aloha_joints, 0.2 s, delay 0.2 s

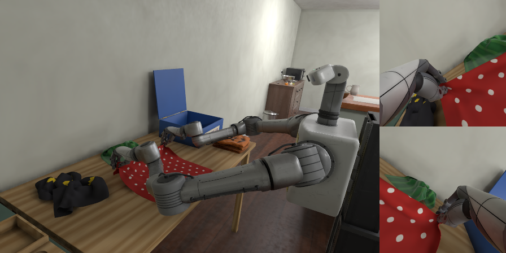R joints 62 43 -71 82 8 -49 84, 860 -183 860, 46 -1 -89, 89 1 46, 0, tips 17 44 135, 26 56 136, 8 58 135, -12 51 131. L joints 61 43 -69 82 8 -49 83, 860 187 860, 46 0 -89, -89 -1 -46, 0, tips 19 -50 132, 26 -61 136, 7 -59 136, -11 -53 132. Torso joints 623. Base. Camera 62 974 1426, 46 -84 -31, -86 -50 7
[1.059, 0.757, -1.212, 1.435, 0.144, -0.863, 1.444, 0.00, 0.019, -0.050, 0.132, 0.026, -0.061, 0.136, 0.007, -0.059, 0.136, -0.011, -0.053, 0.132, 1.080, 0.757, -1.246, 1.430, 0.148, -0.859, 1.458, 0.00, 0.017, 0.044, 0.135, 0.026, 0.056, 0.136, 0.008, 0.058, 0.135, -0.012, 0.051, 0.131, 0.623, 0.000, 0.000, 0.000]

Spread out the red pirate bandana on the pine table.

[1.014, 0.751, -1.181, 1.437, 0.006, -0.849, 1.505, 0.00, 0.023, -0.082, 0.112, 0.020, -0.035, 0.124, 0.006, -0.045, 0.129, -0.011, -0.054, 0.132, 1.037, 0.754, -1.217, 1.432, 0.012, -0.839, 1.514, 0.00, 0.024, 0.088, 0.109, 0.019, 0.030, 0.123, 0.006, 0.045, 0.128, -0.012, 0.052, 0.131, 0.623, 0.000, 0.000, 0.000]
